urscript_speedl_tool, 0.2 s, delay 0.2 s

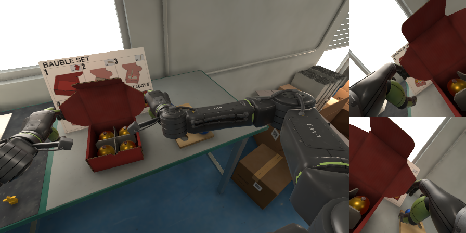R -91 395 478, -23 82 53, -30 -57 76, 55, tips 15 11 124, 22 82 125, 6 82 125, -10 40 66, -21 39 60. L -376 394 381, -13 82 56, 22 57 -79, 55, tips 15 -12 124, 22 -81 125, 7 -82 125, -10 -40 66, -22 -39 60. Base. Camera 534, 0 67 74, 100 0 0

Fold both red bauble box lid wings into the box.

speedl(in_tool([0.091, -0.028, -0.011, -0.03, 0.13, 0.10]), a=5) # right
rq_move(107) # right
set_thumb([0.000, 0.000, 0.000]) # right
set_index([0.000, 0.000, 0.000]) # right
set_middle([0.000, 0.000, 0.000]) # right
set_ring([0.000, 0.000, 0.000]) # right
set_little([0.000, 0.000, 0.000]) # right
speedl(in_tool([0.091, 0.026, -0.012, 0.01, 0.15, -0.09]), a=5) # left
rq_move(109) # left
set_thumb([0.000, 0.000, 0.000]) # left
set_index([0.000, 0.000, 0.000]) # left
set_middle([0.000, 0.000, 0.000]) # left
set_ring([0.000, 0.000, 0.000]) # left
set_little([0.000, 0.000, 0.000]) # left
set_base([0.000, 0.000, 0.00])
